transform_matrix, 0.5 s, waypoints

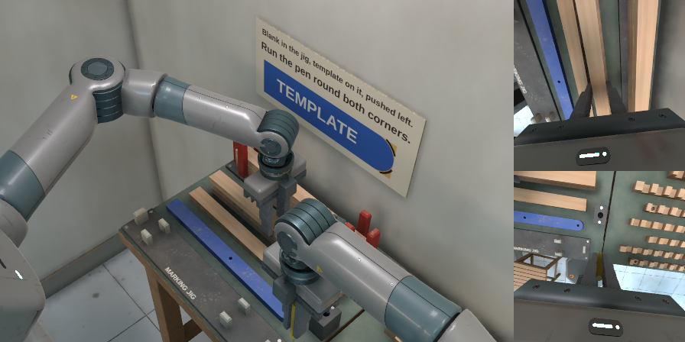R 480 -59 936, -2 1 -100, -1 -100 0, 12. L 649 175 860, 0 0 -100, 100 2 0, 33. Base. Camera 86 -416 1861, 46 52 -72, 75 -66 -1
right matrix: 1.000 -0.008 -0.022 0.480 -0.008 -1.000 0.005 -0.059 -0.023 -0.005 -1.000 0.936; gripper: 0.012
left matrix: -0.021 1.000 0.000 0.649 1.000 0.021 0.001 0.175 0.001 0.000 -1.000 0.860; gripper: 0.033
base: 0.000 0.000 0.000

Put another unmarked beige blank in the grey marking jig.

right matrix: 1.000 -0.008 -0.022 0.480 -0.008 -1.000 0.005 -0.058 -0.022 -0.005 -1.000 0.936; gripper: 0.000
left matrix: -0.001 1.000 0.000 0.486 1.000 0.000 0.007 0.199 0.007 0.000 -1.000 0.870; gripper: 0.023
